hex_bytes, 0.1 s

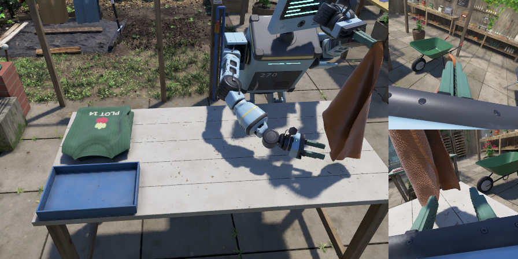R 518 878 954, 94 4 -33, -33 -1 -95, 56. L 591 439 1011, 49 14 -86, -87 -1 -50, 3. Base. Camera 1798, 0 63 78, 100 0 0

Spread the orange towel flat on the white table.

80B7FF8777E07FF801857800800800800800800FEB800800800
